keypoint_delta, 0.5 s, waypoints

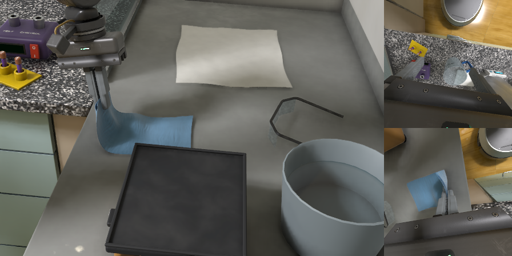R -139 487 731, 17 97 -20, -98 19 10, 3. L -545 285 879, 0 100 0, -99 0 16, 110. Camera 557, 3 59 81, 100 -5 0

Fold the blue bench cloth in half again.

R522500500482504502490499500 L500500501
